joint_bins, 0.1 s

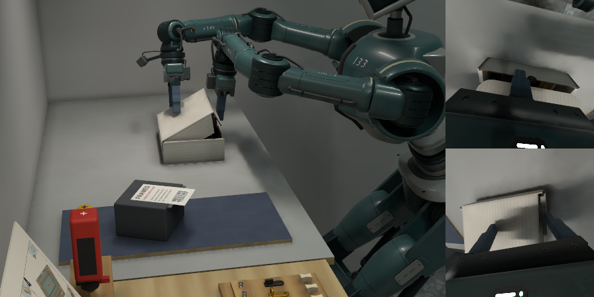R joints 100 31 -96 66 -66 84 27, 574 -153 888, -2 30 -95, 12 -94 -30, 100. L joints 99 -9 -90 69 92 -91 84, 453 -129 873, 12 1 -99, -10 100 -1, 0. Torso joints 243. Base. Camera 495 1671 1505, -3 -93 -38, -100 3 -1

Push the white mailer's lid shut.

128 127 127 128 127 129 127 234 129 131 127 130 131 128 127 0 128 128 128 128
